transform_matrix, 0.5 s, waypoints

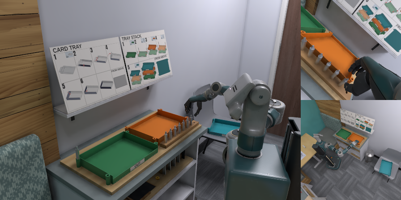R 299 -687 922, 20 -4 -98, 96 -20 20, 35, tips 15 22 125, 21 72 126, 4 71 125, -13 72 121, -28 74 109. Base. Camera 161 766 1566, 24 -90 -36, -97 -26 0
matrix: 0.201 0.959 0.201 0.299 0.980 -0.197 -0.040 -0.687 0.001 0.205 -0.979 0.922; gripper: 0.035; thumb: 0.015 0.022 0.125; index: 0.021 0.072 0.126; middle: 0.004 0.071 0.125; ring: -0.013 0.072 0.121; little: -0.028 0.074 0.109
base: 0.000 0.000 0.000

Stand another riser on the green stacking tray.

matrix: 0.201 0.959 0.200 0.298 0.980 -0.197 -0.040 -0.688 0.001 0.204 -0.979 0.884; gripper: 0.014; thumb: 0.015 0.032 0.125; index: 0.021 0.058 0.126; middle: 0.004 0.062 0.125; ring: -0.013 0.064 0.121; little: -0.028 0.064 0.109
